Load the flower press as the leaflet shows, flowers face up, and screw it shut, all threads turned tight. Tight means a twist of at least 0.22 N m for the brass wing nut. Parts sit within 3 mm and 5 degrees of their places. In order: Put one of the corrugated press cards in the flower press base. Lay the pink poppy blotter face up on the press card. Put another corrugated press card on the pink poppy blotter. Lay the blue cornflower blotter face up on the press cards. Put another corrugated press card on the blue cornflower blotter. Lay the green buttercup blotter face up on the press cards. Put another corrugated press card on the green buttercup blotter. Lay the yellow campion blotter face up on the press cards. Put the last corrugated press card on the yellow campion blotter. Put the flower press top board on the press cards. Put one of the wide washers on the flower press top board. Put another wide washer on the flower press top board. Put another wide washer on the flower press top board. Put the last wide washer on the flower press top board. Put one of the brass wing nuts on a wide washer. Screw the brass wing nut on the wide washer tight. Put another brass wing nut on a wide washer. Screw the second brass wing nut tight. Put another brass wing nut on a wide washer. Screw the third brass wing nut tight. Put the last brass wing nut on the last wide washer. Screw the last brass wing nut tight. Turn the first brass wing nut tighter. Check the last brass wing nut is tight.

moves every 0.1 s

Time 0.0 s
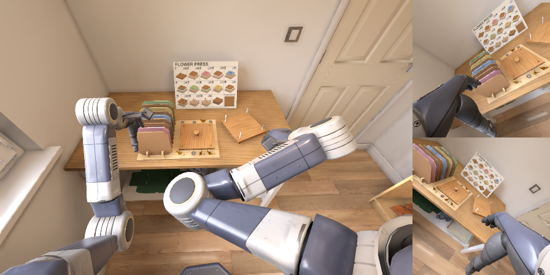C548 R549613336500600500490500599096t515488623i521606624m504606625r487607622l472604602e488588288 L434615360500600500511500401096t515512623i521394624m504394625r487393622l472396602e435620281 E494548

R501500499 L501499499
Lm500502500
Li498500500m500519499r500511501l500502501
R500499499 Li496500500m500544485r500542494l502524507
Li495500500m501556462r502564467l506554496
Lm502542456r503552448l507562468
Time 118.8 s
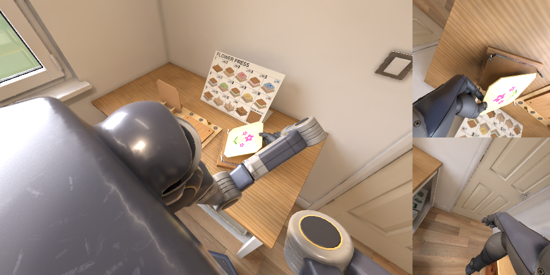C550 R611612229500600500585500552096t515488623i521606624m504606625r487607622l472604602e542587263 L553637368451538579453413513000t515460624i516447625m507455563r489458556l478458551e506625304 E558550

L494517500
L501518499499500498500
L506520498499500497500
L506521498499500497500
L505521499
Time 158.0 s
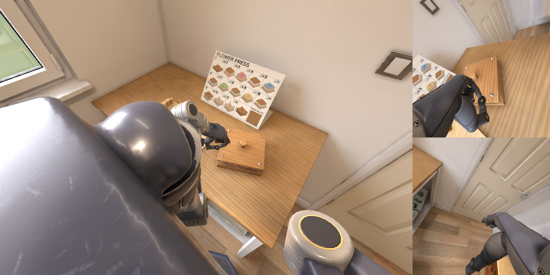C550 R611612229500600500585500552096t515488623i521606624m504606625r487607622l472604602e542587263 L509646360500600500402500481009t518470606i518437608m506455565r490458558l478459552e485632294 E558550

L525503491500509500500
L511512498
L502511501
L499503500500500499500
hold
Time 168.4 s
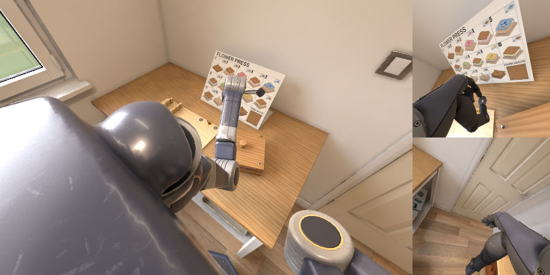C550 R611612229500600500585500552096t515488623i521606624m504606625r487607622l472604602e542587263 L530636408500600500488500401009t518470607i518438608m506455564r490458557l479459552e508619315 E558550

L554497464500505499500
L553502465500505499500
L553507465499506500500
L547513469499506500500
L537520475500506500500
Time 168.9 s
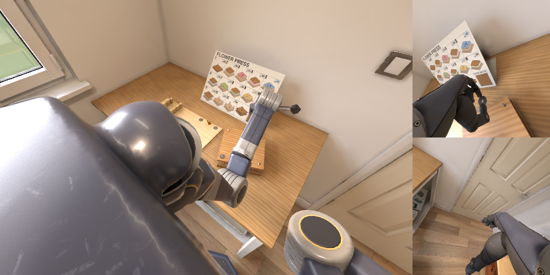C550 R611612229500600500585500552096t515488623i521606624m504606625r487607622l472604602e542587263 L558640390500600500478500402009t518470607i518438608m506455564r490458557l479459552e511621306 E558550

L523523483500505500500
L508522493
L500516499500501499500
L498507500
hold
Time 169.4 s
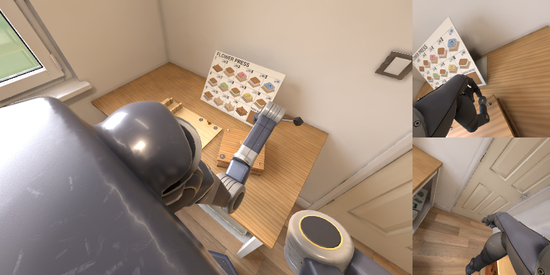C550 R611612229500600500585500552096t515488623i521606624m504606625r487607622l472604602e542587263 L562649387500600500474500403009t518470607i518438608m506455564r490458557l479459552e510623302 E558550

hold
hold
hold
L499508500
L500516501
L499517501
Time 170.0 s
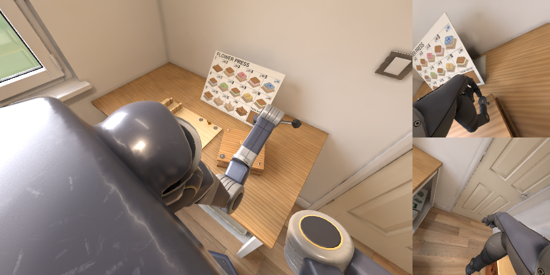C550 R611612229500600500585500552096t515488623i521606624m504606625r487607622l472604602e542587263 L562654387500600500474500403009t518470607i518438608m506455564r490458557l479459552e509624302 E558550

L499513500
L499509499
L500506498
L500506499
L500506499
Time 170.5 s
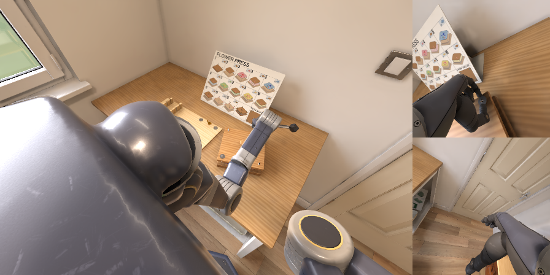C550 R611612229500600500585500552096t515488623i521606624m504606625r487607622l472604602e542587263 L562658387500600500474500403009t518470607i518438608m506455564r490458557l479459552e508625302 E558550

L499503499
hold
hold
Lt499497499i500504498
Lt500499499i500501499
Lt500501500i500499500
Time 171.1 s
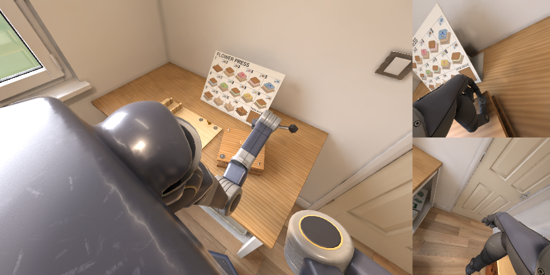C550 R611612229500600500585500552096t515488623i521606624m504606625r487607622l472604602e542587263 L562659387500600500474500403009t518470607i518438608m506455564r490458557l479459552e507625301 E558550

Lt500503500i500498500
Lt500505501i500496500
Lt499505501i499493500m500501503r500500502l500501502
Lt499503499m500501506
Lm500500506r500501506l500501505
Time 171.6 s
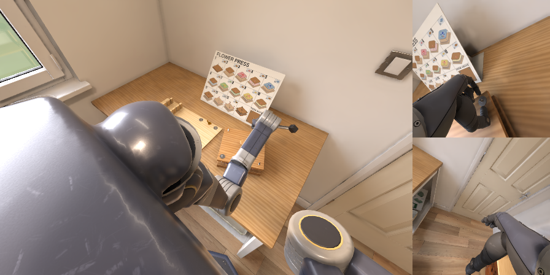C550 R611612229500600500585500552096t515488623i521606624m504606625r487607622l472604602e542587263 L562659387500600500474500403017t517476608i517431608m506456567r490458559l478460554e507625301 E558550

Lm500500506
Lm500500504r500500504
Lm500501503r500500502l500500502
Lr500500502
Lm500500501
L499497499r500501501l501500501
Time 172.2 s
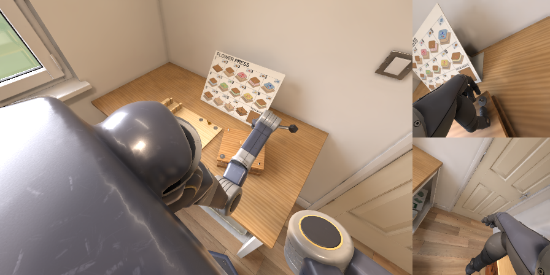C550 R611612229500600500585500552096t515488623i521606624m504606625r487607622l472604602e542587263 L562659387500600500474500403018t517476606i517430608m506457574r490459565l478460558e507625301 E558550

L499485499r500501501
L498471500t500502500i500498499
L492459504500498500500
L483454509500496500500
L468463518500494500500
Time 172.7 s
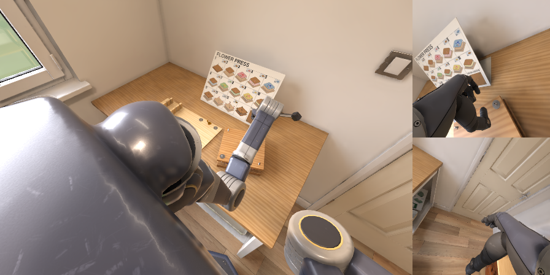C550 R611612229500600500585500552096t515488623i521606624m504606625r487607622l472604602e542587263 L558643390500600500477500403021t517478606i517428607m506456574r490460566l479460559e510622305 E558550

L454476526500493500500
L447488530500493500500
L445496531500493501500
L445501531500494501500
L446506530500494500500
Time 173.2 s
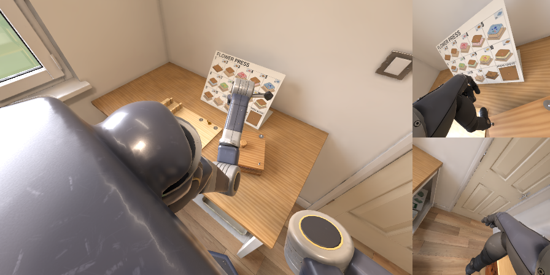C550 R611612229500600500585500552096t515488623i521606624m504606625r487607622l472604602e542587263 L530637406500600500490500401021t517478606i517428607m506456574r490460566l479460559e508620314 E558550

L447511529501494500500
L448514529501494500500
L449518529500494500500
L451523527500494500500
L457528524501494500500
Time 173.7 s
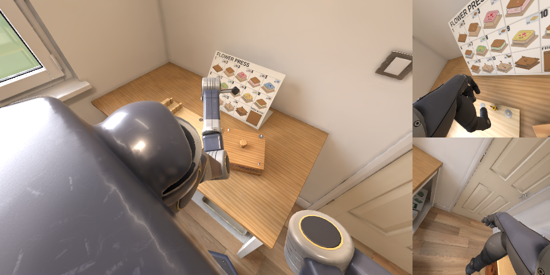C550 R611612229500600500585500552096t515488623i521606624m504606625r487607622l472604602e542587263 L502647423500600499501499400021t517478606i517428607m506456574r490460566l479460559e501618323 E558550

L464529520501494500500
L474526513501494500500
L485520507501496501500
L494510503501498501500
L498502500
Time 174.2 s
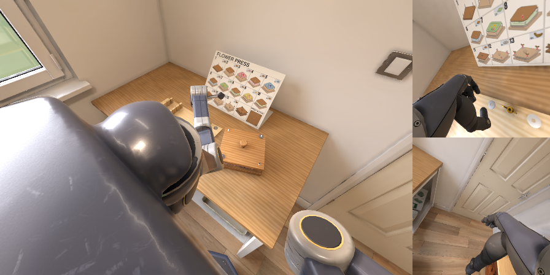C550 R611612229500600500585500552096t515488623i521606624m504606625r487607622l472604602e542587263 L489659431500600500510500400021t517478606i517428607m506456574r490460566l479460559e496616327 E558550

hold
hold
L500509499
L499519500
L497523500
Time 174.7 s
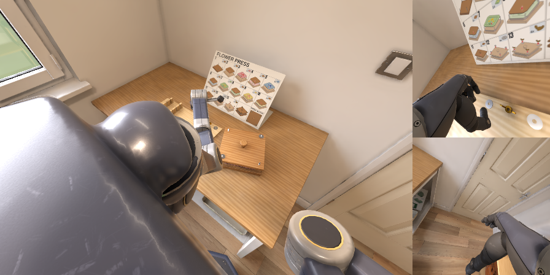C550 R611612229500600500585500552096t515488623i521606624m504606625r487607622l472604602e542587263 L489665431500600500510500400021t517478606i517428607m506456574r490460566l479460559e495617327 E558550

L497523500501500499500
L498518499
L499512499
L499509499
L500508498
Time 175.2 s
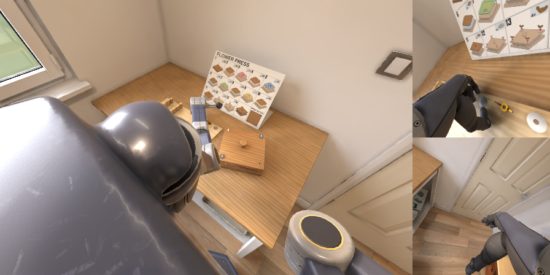C550 R611612229500600500585500552096t515488623i521606624m504606625r487607622l472604602e542587263 L488674432500600500510500400021t517478606i517428607m506456574r490460566l479460559e494617327 E558550

L500505498
hold
hold
Lt500495500i500504501
hold
Li500504500
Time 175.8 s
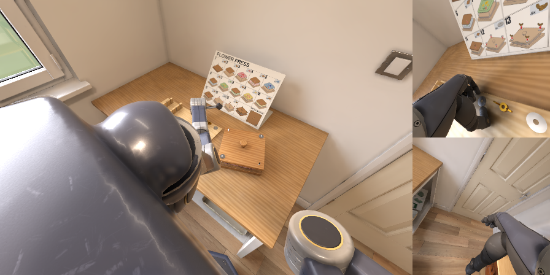C550 R611612229500600500585500552096t515488623i521606624m504606625r487607622l472604602e542587263 L488675432500600501510501400016t517475606i517431607m506456574r490460566l479460559e494617328 E558550

Li500505500
hold
Lt500499500i500504500
Lt501498500i501504500
Lt501497501i501504501
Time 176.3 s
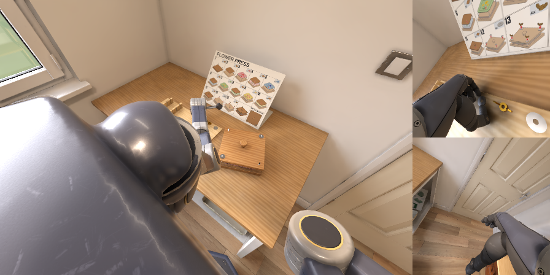C550 R611612229500600500585500552096t515488623i521606624m504606625r487607622l472604602e542587263 L488675432500600501510501400011t517472606i518436607m506456574r490460566l479460559e494617327 E558550

Lt500496501i500504501
Lt500496500i500504500
Lt500499499i500501499
Lt501497498i501503498m500500497r500500497l500500498
hold
Lt500496498i500505498m500500497r500500497l500500497
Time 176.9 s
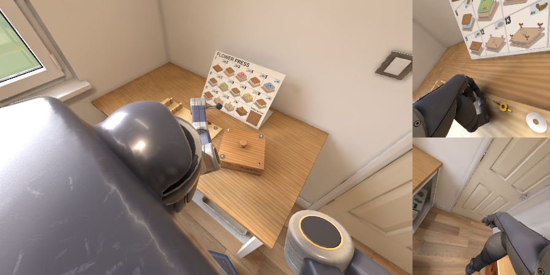C550 R611612229500600500585500552096t515488623i521606624m504606625r487607622l472604602e542587263 L488675432500600501510501400009t518470607i518438608m506456572r490460564l479460558e494617328 E558550

Lm500500497r500500497
Lm500500497r500500497l501499498
Lm500500497r500500497l501499498
L499499499
L499495499i501505498m500500497r500499498l500500498
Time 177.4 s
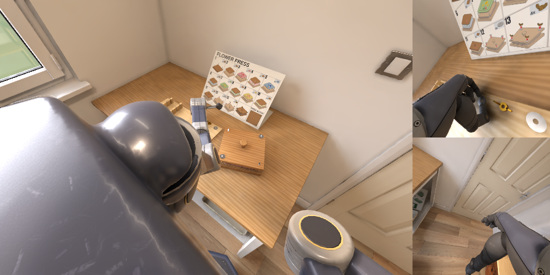C550 R611612229500600500585500552096t515488623i521606624m504606625r487607622l472604602e542587263 L488675432500600501510501400009t518470607i518437608m506456568r490460560l479459554e494617328 E558550

L500490499
L500484499
L501475497500502500500m500499498r499499499l500499499e506497501
L503464495500504500500
L508459488500511500500
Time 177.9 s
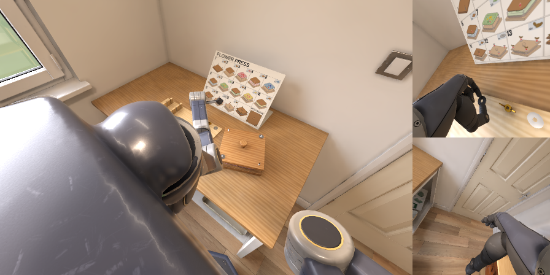C550 R611612229500600500585500552096t515488623i521606624m504606625r487607622l472604602e542587263 L489664431500600501507501400009t518470607i518437608m506455564r490459558l479459553e496617327 E558550

L516461477500523500500r500499499
L525465467500530500500
L531469460500530500500
L534473455499529500500
L535477453499528500500
